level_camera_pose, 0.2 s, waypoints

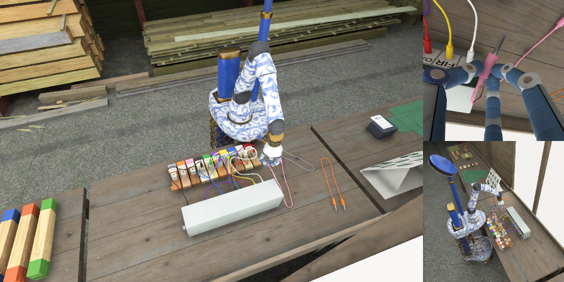R 276 928 613, 6 99 -8, 99 -5 10, 6, tips 0 -23 146, 7 1 148, -3 1 145. Base. Camera 1092, -2 77 64, 100 3 0
R569732403506599492599495510006t500500500i500500500m500500500 B500500500

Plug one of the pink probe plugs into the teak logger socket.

R565730403509599492598490486017t500519491i473487479m522488482
